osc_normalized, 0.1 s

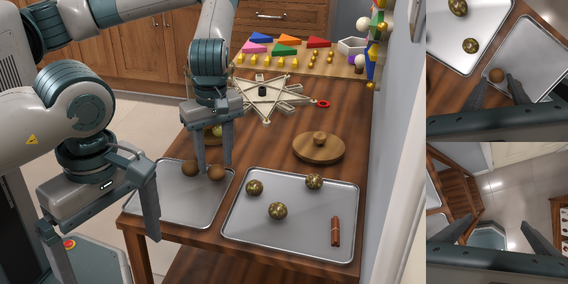R 605 -221 166, 0 0 -100, -27 -96 0, 128. L 562 175 47, 0 1 -100, -64 -77 -1, 51. Base. Camera 925 -511 636, -39 73 -56, 90 44 -5

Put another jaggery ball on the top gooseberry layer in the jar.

[0.000, 0.000, 0.000, 0.000, 0.000, 0.000, -1.00, -0.002, 0.001, -0.007, 0.000, 0.000, 0.000, 0.20, 0.000, 0.000, 0.000]
